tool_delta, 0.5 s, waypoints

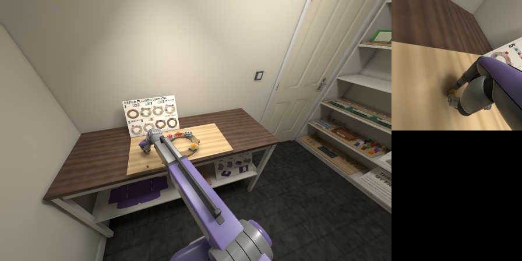R -345 696 625, 0 100 0, -89 0 46, 0, tips 15 37 122, 16 64 122, 6 35 81, -8 30 73, -18 31 66. Base. Camera 735, 0 62 78, 100 0 0

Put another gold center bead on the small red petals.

R436480458500500500501t500502499i500498499m500500500r500500499l501500500 B500500500
